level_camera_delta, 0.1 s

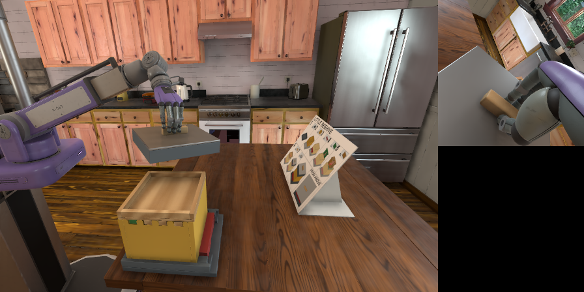R -143 199 665, -3 99 -14, 57 -10 -82, 13, tips 15 31 121, 21 60 122, 4 60 122, -12 60 119, -28 59 108. Base. Camera 494, -1 37 93, 100 3 0

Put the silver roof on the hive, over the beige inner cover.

R499500460502479499487t502523490i500491497m501494498r500498499l500500500 B500500500
